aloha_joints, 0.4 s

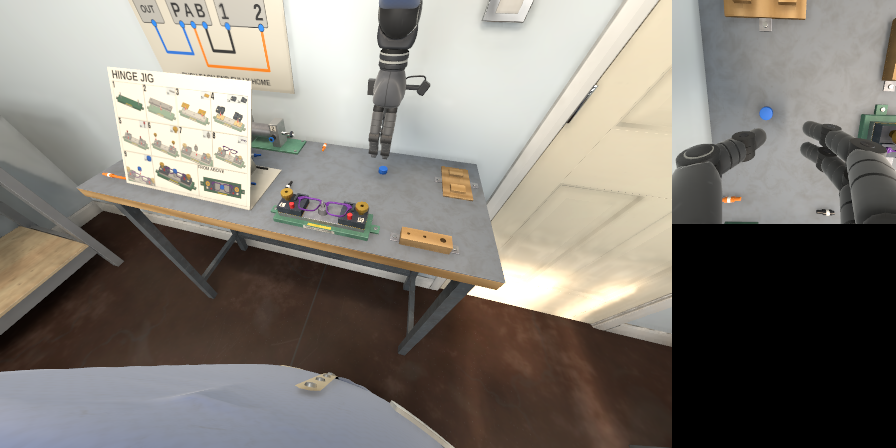R joints 133 4 -118 97 -62 40 -3, 701 125 113, 0 -3 -100, -100 -8 1, 45, tips 0 -35 176, 15 33 178, -15 33 178. Torso joints 463. Base. Camera 128 28 426, 61 25 -75, 38 -93 0
[2.324, 0.073, -2.059, 1.699, -1.090, 0.694, -0.055, 0.30, 0.000, -0.035, 0.176, 0.015, 0.033, 0.178, -0.015, 0.033, 0.178, 0.463, 0.000, 0.000, 0.000]

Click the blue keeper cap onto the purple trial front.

[2.263, 0.075, -2.108, 1.645, -1.056, 0.646, -0.102, 0.30, 0.000, -0.034, 0.177, 0.015, 0.033, 0.179, -0.015, 0.034, 0.178, 0.463, 0.000, 0.000, 0.000]
